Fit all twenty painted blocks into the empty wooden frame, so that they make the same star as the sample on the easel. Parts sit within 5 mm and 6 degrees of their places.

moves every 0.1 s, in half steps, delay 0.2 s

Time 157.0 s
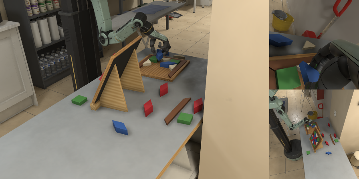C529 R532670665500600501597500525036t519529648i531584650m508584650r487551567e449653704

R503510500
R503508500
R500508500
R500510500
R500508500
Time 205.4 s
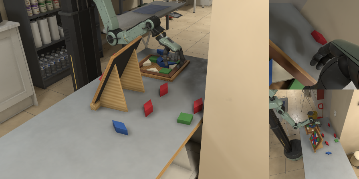C529 R552670621494599486591500458054t520518649i531592650m508592650r486548580e464648690

R616496462464474509500t500501500i500499500m500499500r500501500
R613500462464476506500
R610504463464476506500t500501500r500500501
R602508466466476503500
R594510470469478500500
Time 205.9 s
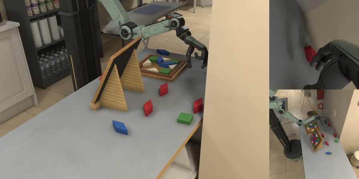C529 R584669608490588453598501480050t520521649i531590650m508590650r486549580e487637682

R577514474472480499500
R562518479476484498500
R539516485484490497500
R515508495494494498500
R501504498
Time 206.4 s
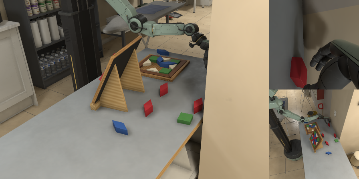C529 R606672600497573432600501497049t520522649i531590650m508590650r486548580e501625678

hold
hold
R500512500
R498530499
R498536499
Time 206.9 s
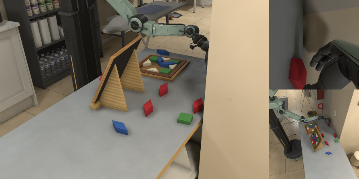C529 R607672599499572431600500499049t520522649i531590650m508590650r486548580e502624678

R498532499
R500522500
R500514500
R500506500
hold
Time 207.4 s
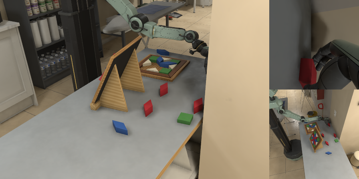C529 R607680599499572431600500498049t520522649i531590650m508590650r486548580e503623677

R500500500
hold
Ri500499500
Rt500504500i500496500m500496500
Rt500505500i500495500m500495500
Rt500505500i500495500m500495500
Rt500505500i500495500m500495500
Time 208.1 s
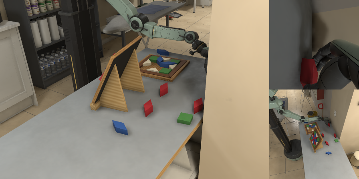C529 R607681599499572431600500499045t520523649i531588650m508588650r486548580e503623677

Rt500505500i500495500m500495500
Rt499500500i500499500m500498500
Rt500504499i499498499m500499499r500500499
Rt500509498i499497499m500498499r500500497
Rt501512498i499495499m500496499r500500496
Rt501511498m500495499
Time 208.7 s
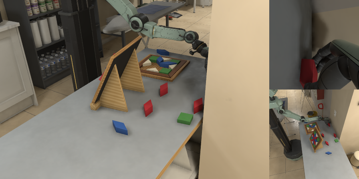C529 R607681599499572431600500499038t520526649i531583650m508583650r486548580e503623677

R499488502i500494499m500494498r500500496
R495472503
R481464513r500500497
R465470523i499494499r500501497
R458480528
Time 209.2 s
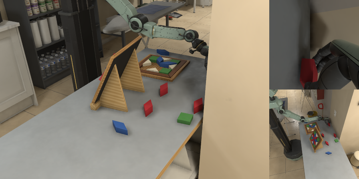C529 R606678600499572431600500499036t520528649i531583650m508583650r486548574e502624678

R460490526r500501497
R473508516
R489528507t501511498r500501497
R499534502
R500530500
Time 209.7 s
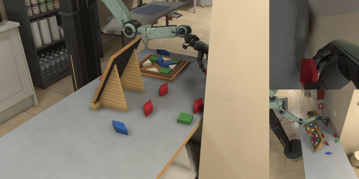C529 R597674606499572431600500499036t520528649i531583650m509583650r486550570e492634684

R500518500r500502499
R500510500
R500504500
hold
hold
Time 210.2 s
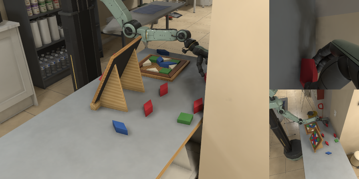C529 R597681606499572431600500499036t520528649i531583650m509583650r486552568e492634684

Rt501510498m499495499
Rt500505499i500497499m500498499
Rt500499500i500501500m501500500
Rm500501500
Ri500501500m500501500
Rt500499500i500501500m500501500
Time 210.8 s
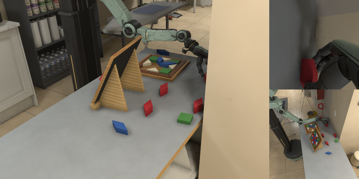C529 R597681606499572431600500499037t520527649i531583650m509583650r486552568e492634684

Ri500502500m500502500
Rt500495500i500506500m500505500r500499501
Rt500494500i500507500m500507500r500498505
Rt500495500r500497508
Rt500498500r500497508
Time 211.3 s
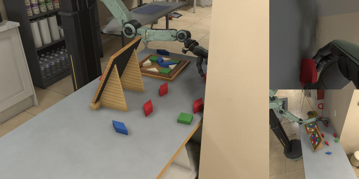C529 R597681606499572431600500499043t520525649i531587650m509587650r486552568e492634684

Rr500499506
Rr500500504
Rr500500503
Rm499500500
hold
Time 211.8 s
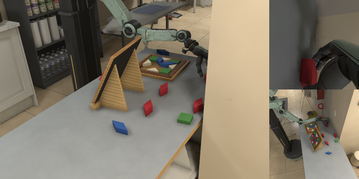C529 R597681606499572431600500499053t520520649i531592650m509592650r486549578e492634684

hold
R500474500t500499500i500501500m500501500
R500448500503504500500
R501444496517518499500
R503456490531532497500m500501500
R503470484541542492500
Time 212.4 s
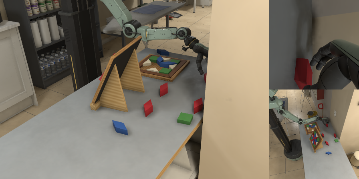C529 R597675606498573431600500498054t520520649i531592650m508593650r486548580e492634684

R501486483546548489500
R499494483546548486500
R497496485542548481500
R495502485539546478500
R495508485535544477500
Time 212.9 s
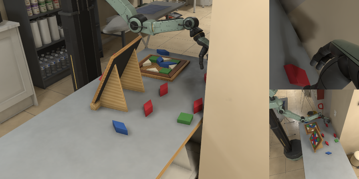C529 R596669604485593467591500459055t520519649i531593650m508594650r486548580e502623675

R496516489527534478500
R495522493517524483500
R497514497509514492500
R498504499503504497500
hold
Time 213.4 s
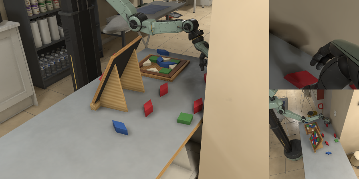C529 R596673602499600499571500429055t520519649i531593650m508594650r486548580e501620670

hold
R500516500
R499532502
R499528502
R500514500
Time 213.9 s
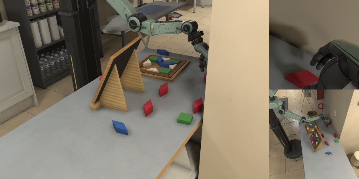C529 R596675602500600500569500428055t520519649i531593650m508594650r486548580e501620670

R500504500
hold
hold
Rt500504500i500496500m500496500
Rt500506500i500494500m500495500
R500500500m500495500
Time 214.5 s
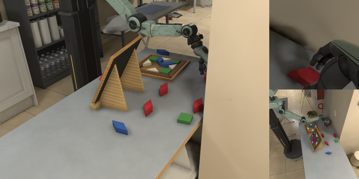C529 R595679602500600500569500428055t520519649i531593650m508594650r486548580e501621670

Rt500505500i500494500m500495500
Rt500504500i500494500m500495500
Rt500504500i500494500m500495500
Rt500501500i500497500m500495500
Ri499500500m500495500
